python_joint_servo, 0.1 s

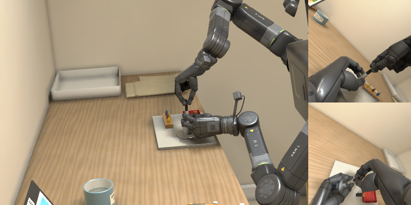R joints 137 33 -115 123 -102 79 -76, 466 -120 142, -1 0 -100, 96 -27 -1, 0, tips 16 40 124, 24 55 125, 6 54 125, -10 41 57, -21 41 52. L joints 43 13 -74 119 -38 -71 152, 466 -115 83, 55 -83 -9, -83 -55 0, 6, tips 16 -35 124, 25 -56 126, 7 -57 125, -10 -43 56, -22 -42 51. Torso joints 182. Base. Camera 558 1551 741, 1 -94 -34, -100 1 -6
right.servo_j([2.395, 0.579, -2.005, 2.144, -1.773, 1.375, -1.324])
right.gripper.move(0.000)
right.move_thumb(0.016, 0.040, 0.124)
right.move_index(0.024, 0.055, 0.125)
right.move_middle(0.006, 0.054, 0.125)
right.move_ring(-0.010, 0.041, 0.057)
right.move_little(-0.021, 0.041, 0.052)
left.servo_j([0.759, 0.223, -1.286, 2.069, -0.666, -1.239, 2.656])
left.gripper.move(0.006)
left.move_thumb(0.016, -0.035, 0.124)
left.move_index(0.025, -0.056, 0.126)
left.move_middle(0.007, -0.057, 0.125)
left.move_ring(-0.010, -0.043, 0.056)
left.move_little(-0.022, -0.042, 0.051)
torso.move(0.182)
base.move(0.000, 0.000, 0.000)

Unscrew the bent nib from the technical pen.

right.servo_j([2.359, 0.773, -1.992, 2.181, -1.813, 1.088, -1.877])
right.move_thumb(0.016, 0.049, 0.121)
right.move_index(0.023, 0.050, 0.123)
right.move_middle(0.006, 0.049, 0.123)
right.move_ring(-0.010, 0.042, 0.056)
left.servo_j([0.757, 0.223, -1.287, 2.066, -0.667, -1.237, 2.659])
left.gripper.move(0.000)
left.move_thumb(0.019, -0.057, 0.116)
left.move_index(0.022, -0.044, 0.121)
left.move_middle(0.006, -0.049, 0.122)
left.move_ring(-0.011, -0.042, 0.056)
left.move_little(-0.021, -0.041, 0.051)
torso.move(0.183)
